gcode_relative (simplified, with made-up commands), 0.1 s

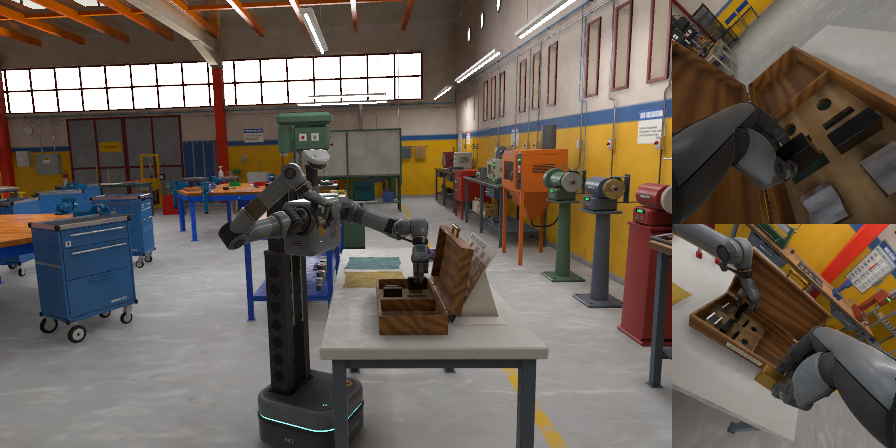R 331 -416 1155, 0 0 -100, 94 34 0, 8, tips 17 33 123, 24 58 125, 6 58 124, -14 43 56. L 595 -111 902, -1 1 -100, -40 92 2, 19, tips 18 -30 123, 25 -66 125, 6 -65 124, -14 -43 56. Base. Camera 1220 -2008 1429, -46 88 -15, 89 46 -3

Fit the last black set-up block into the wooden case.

T1 G91 G1 X0.0 Y0.0 Z0.0 A0.0 B0.0 C0.0 S0.0
T2 G91 G1 X0.0 Y-0.1 Z-2.7 A0.0 B0.0 C0.0 S4.2
